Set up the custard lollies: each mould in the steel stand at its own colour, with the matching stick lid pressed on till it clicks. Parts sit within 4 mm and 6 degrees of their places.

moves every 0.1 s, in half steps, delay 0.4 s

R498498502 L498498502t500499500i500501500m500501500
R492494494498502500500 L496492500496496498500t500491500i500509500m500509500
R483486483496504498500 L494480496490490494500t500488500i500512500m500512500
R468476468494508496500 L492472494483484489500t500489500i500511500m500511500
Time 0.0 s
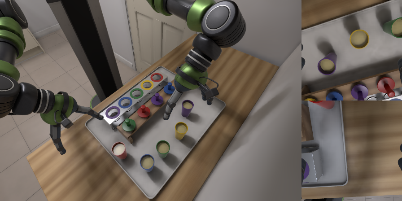C554 R438610300516598486432500426126t500425646i512574647m488574647e379548373 L524597314507599485408500460126t500575645i512426647m488426647e493536404

R454466454492512496500 L490468492477480485500t500489500i500511500m500511500
R441460447490516494500 L488468491475476485500t500489500i500511500m500511500
R435456443488518495500 L485468489473474485500t500489500i500511500m500511500
R431456443488518495500 L487478487475478485500t500489500i500511500m500511500
R431454445488518497500 L489490489479482487500t500489500i500511500m500511500
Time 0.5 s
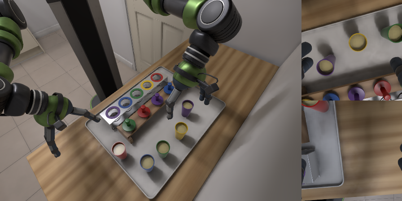C554 R434606295516597482430499429126t500425646i512574647m488574647e378548373 L524593312513597478412501453104t500561646i512440647m488440647e489541408

R438458453488516499500 L492500492486488493500t500489500i500511500m500511500
R448466462490512498500 Lt500500499i500501500m500501500
R463478476492508498500 L498500500t500491499i500507499m500507499
Lt500496500i500504500m500504500
R492494496498502500500 L500498502t500495500i500505500m500505500
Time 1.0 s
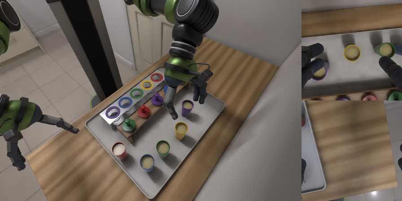C554 R422598285517595473422496438126t500425646i512574647m488574647e373548372 L522589309525591467419501441074t500546646i512455647m488455647e483546415

Lt500491499i500507499m500507499
Lt500481496i500515498m500515498
Lt500501500i500499500m500499500
Li500496501m500496501
hold
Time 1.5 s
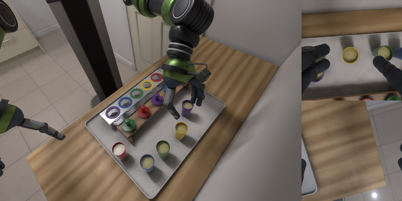C554 R416595280516594469419494442126t500425646i512574647m488574647e371549371 L522590309526590465420500440059t500539645i512462647m488462647e482547416

R500496504 Li500497500m500497500
L498496504
hold
R498498504
hold
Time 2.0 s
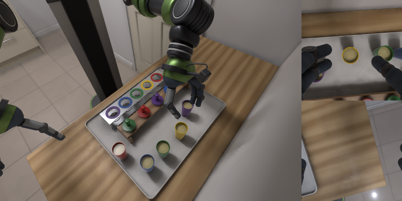C554 R416595280516594469419494442126t500425646i512574647m488574647e371549371 L522590309526590465420500440056t500537645i512464647m488464647e482547416

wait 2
R500500502 L500500502
R500508502e502508496 L500508502e502508498
R500524502e502524496 L500524502e502524498
R500542502e502540496 L500542502e500540498
R500558502e502550496 L498558502e500550498
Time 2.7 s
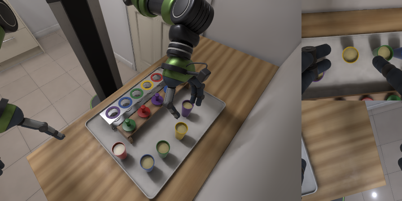C554 R416595280516594469419494442126t500425646i512574647m488574647e371549371 L521590309526590465420500440058t500538645i512463646m488463646e482547416

R500564502e502554496 L498564502e500554498
R498562502e500554498 L498562502e500554498
R498556502e500554496 L500556502e500554498
R498552502e502554496 L500554502e502554498
R500552502e502554496 L500552504e502554498
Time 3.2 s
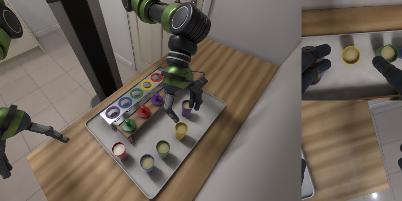C554 R416604280516594469419494442126t500425646i512574647m488574647e371556371 L521599309526590465420500440058t500538645i512463646m488463646e482555416

R500546502e502554496 L500546502e502554496
R500532502e502544496 L500532502e502544496
hold
hold
hold
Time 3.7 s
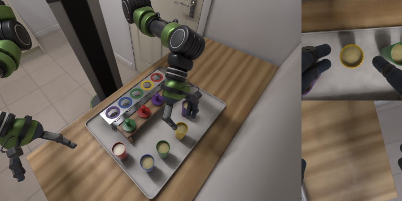C554 R416615280516594469419494442126t500425646i512574647m488574647e371568371 L522610309526590465420500440058t500538645i512463646m488463646e482567416

hold
L498510500
L496524496
L496540496
L498550498
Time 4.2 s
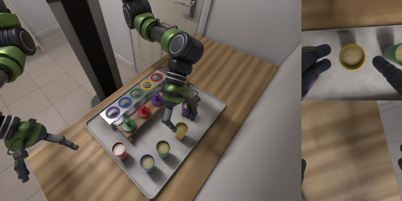C554 R416617280516594469419494442126t500425646i512574647m488574647e371572371 L522612309526590465420500440058t500538645i512463646m488463646e482570416

L498548500
L498538502
L498524502
hold
hold
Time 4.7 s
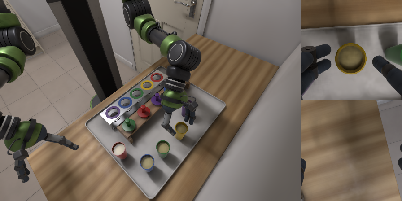C554 R416618280516594469419494442126t500425646i512574647m488574647e371572371 L521620308526590466420500440058t500538645i512463646m488463646e482570416

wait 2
Lt500495500i500505500m500505500
hold
Lt500495500i500505500m500505500
Lt500495500i500505500m500505500
Lt500495500i500505500m500505500
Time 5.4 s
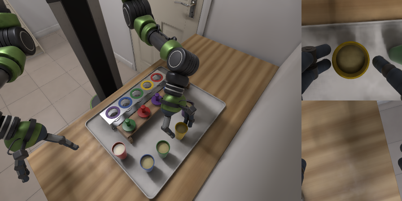C554 R416618280516594469419494442126t500425646i512574647m488574647e371572371 L521623308526590465420500440057t500538645i512463646m488463646e482570416

Lt500495500i500505500m500505500
Lt500495500i500505500m500505500
Lt500495500i500505500m500505500
Lt500499500i500501500m500501500
Lt500496499i500503499m500503499
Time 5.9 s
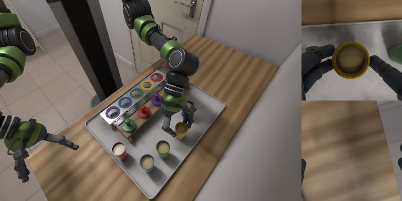C554 R416618280516594469419494442126t500425646i512574647m488574647e371572371 L521623308526590465420500440042t500530645i512471646m488471646e482570416

Lt500492497i500506498m500505498
Lt500490497i500508498m500507498
L500488502
L500470502t500491498i500508498m500508498
L496444508
L489416521
L478402541
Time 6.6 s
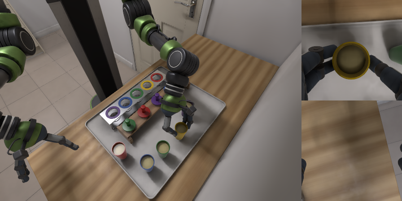C554 R416618280516594469419494442126t500425646i512574647m488574647e371572371 L521623308526590465420500440036t500527645i512473646m488474646e482570416

L465400566
L454412586
L445426603502498500500
L439442613
L438456619
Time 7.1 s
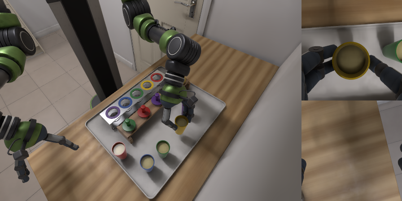C554 R416618280516594469419494442126t500425646i512574647m488574647e371572371 L519610312526590465420500440036t500527645i512473646m488474646e480572420

L436468621502500502500
L434480623
L432494623502500502500
L432510623
L436528619
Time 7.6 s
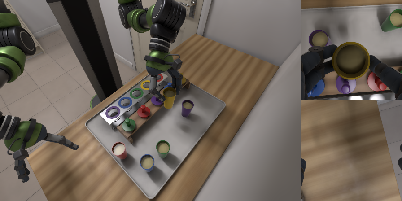C554 R416618280516594469419494442126t500425646i512574647m488574647e371572371 L508596333527590466421500439036t500527645i512473646m488474646e471579437

L441548609
L454560588
L471564558502500500500
L485552531
L495532514
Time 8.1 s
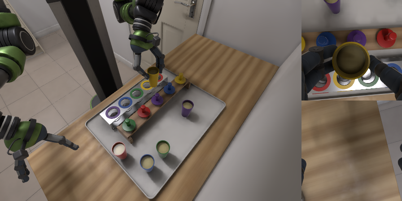C554 R416618280516594469419494442126t500425646i512574647m488574647e371571371 L494597358526591466421500439036t500527645i512473646m488474646e459581462

hold
hold
hold
L498498502
L498500502
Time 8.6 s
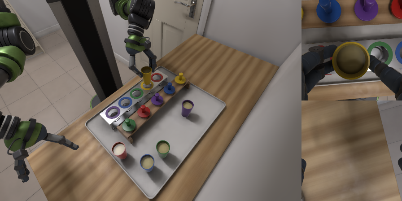C554 R416618280516594469419494442126t500425646i512574647m488574647e371571371 L490608368526591467421501439036t500527645i512473646m488474646e454580473

L498514502
L498530502
L496546502498500498500
L496554502
L496552502
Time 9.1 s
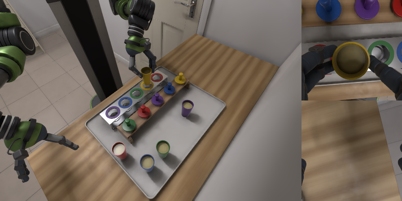C554 R416618280516594469419494442126t500425646i512574647m488574647e371571371 L489608368526591467421501439036t500527645i512473646m488474646e454579473

L498542502500500498500
L500532502
L500524502
L500516502
hold
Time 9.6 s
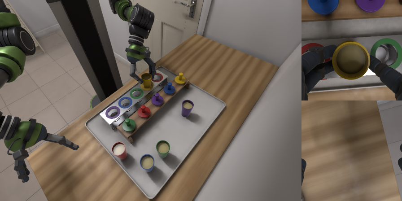C554 R416618280516594469419494442126t500425646i512574647m488574647e371571371 L489619368527590467421501439036t500527645i512473646m488474646e453579475

hold
hold
hold
Lt500494499i500506499m500506499
L498496502t500498500i500502500m500502500
